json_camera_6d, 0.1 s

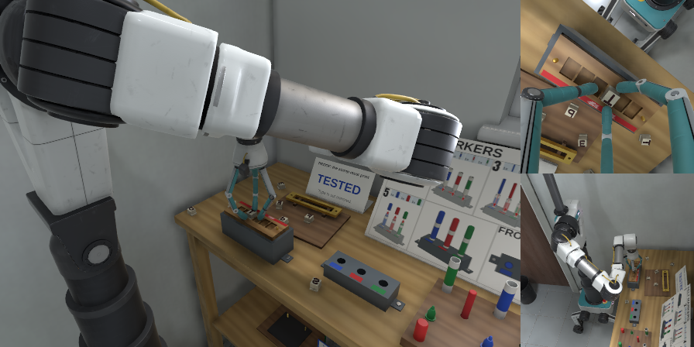R -19 102 838, 3 87 48, -79 -27 55, 33, tips 0 -23 200, 20 11 199, -20 11 199. Camera 568, -5 -88 -47
{"arm": {"position": [-0.019, 0.102, 0.838], "rotation": [-0.611, 0.399, -0.684, -0.791, -0.275, 0.546], "gripper": 0.033, "thumb": [0.000, -0.023, 0.200], "index": [0.020, 0.011, 0.199], "middle": [-0.020, 0.011, 0.199]}}

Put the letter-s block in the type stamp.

{"arm": {"position": [-0.019, 0.097, 0.836], "rotation": [-0.611, 0.399, -0.684, -0.791, -0.275, 0.546], "gripper": 0.033, "thumb": [0.000, -0.022, 0.199], "index": [0.020, 0.011, 0.199], "middle": [-0.021, 0.010, 0.199]}}
